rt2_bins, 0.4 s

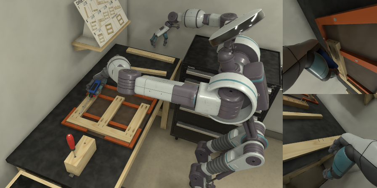R 668 -701 66, 0 1 -100, 79 61 0, 69, tips 21 13 153, 30 103 155, 5 103 155. L 875 57 71, 1 96 -29, -87 14 46, 32, tips 36 -32 153, 27 -88 155, 6 -80 152. Base. Camera 150 1097 1154, 26 -70 -66, -93 -37 3

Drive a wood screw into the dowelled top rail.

0 128 128 128 128 128 128 107 128 128 128 128 128 128 128 128 128 127 123 129 128 128 128 218 128 128 128 128 128 128 128 128 128 128 128 128
